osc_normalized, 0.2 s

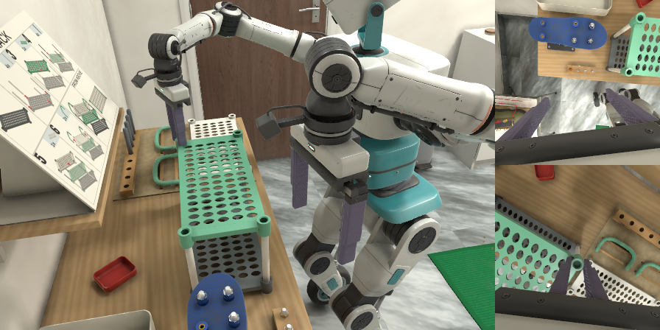R 533 -188 225, 0 1 -100, 16 -99 -1, 26. L 439 400 345, 0 0 -100, 0 -100 0, 128. Base. Camera 709 802 786, -29 -78 -56, -92 39 -5

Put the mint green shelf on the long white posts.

[0.001, 0.002, -0.049, 0.000, 0.000, 0.000, 1.00, 0.000, 0.000, 0.000, 0.000, 0.000, 0.000, -1.00, 0.000, 0.000, 0.000]
